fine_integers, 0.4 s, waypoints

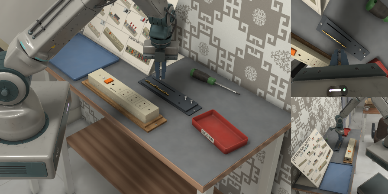R 463 293 88, 0 -1 -100, 99 -11 0, 8. Base. Camera 434 -976 951, -1 80 -60, 100 1 -1
46343,29286,8847,23365,20969,-83,758,0,0,0

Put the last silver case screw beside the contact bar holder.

52355,27832,6347,29130,11773,16,0,-5,2,2
